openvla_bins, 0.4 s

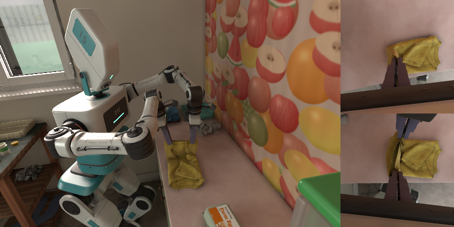R -3 140 992, 28 83 49, 0 51 -86, 4. L 111 134 989, 2 85 52, -1 52 -85, 4. Base. Camera 701, -8 -90 -43

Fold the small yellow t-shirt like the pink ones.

128 120 145 127 116 121 10 128 118 150 127 116 123 8 128 128 115
